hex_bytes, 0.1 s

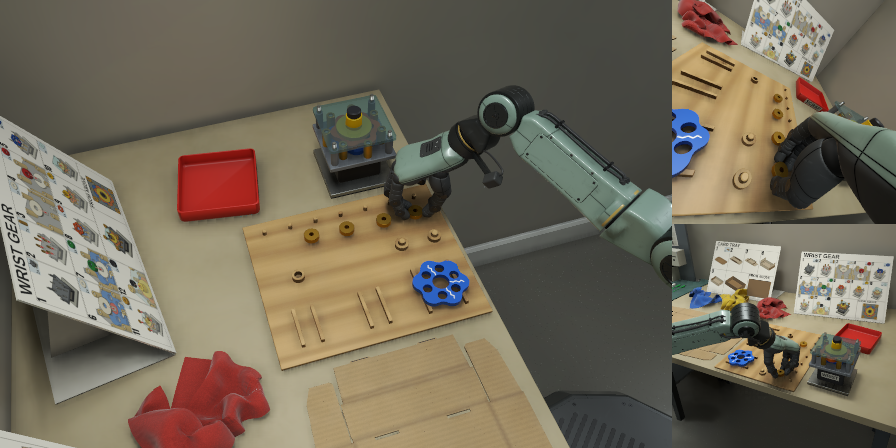R 128 939 805, 0 100 0, -99 0 14, 19, tips 20 36 148, 31 75 150, 8 73 150, -13 48 76. Base. Camera 1786, -1 77 63, 100 2 0

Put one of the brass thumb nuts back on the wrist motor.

800800800800800800F798008008008008008008008008008008007EA800800800
